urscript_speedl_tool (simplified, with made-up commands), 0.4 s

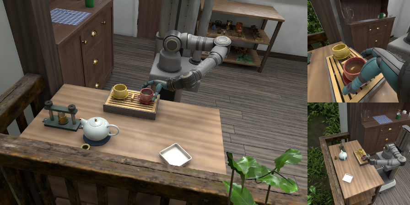R 32 675 950, -69 64 -34, -44 0 90, 81, tips 13 -19 99, 18 98 99, 4 98 101. Base. Camera 768, 6 61 79, 100 -9 0

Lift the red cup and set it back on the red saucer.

speedl(in_tool([-0.003, 0.000, 0.011, 0.00, 0.00, 0.00]), a=5)
rq_move(0)
set_thumb([0.000, 0.000, 0.000])
set_index([0.000, 0.000, 0.000])
set_middle([0.000, 0.000, 0.000])
set_base([0.000, 0.000, 0.000])
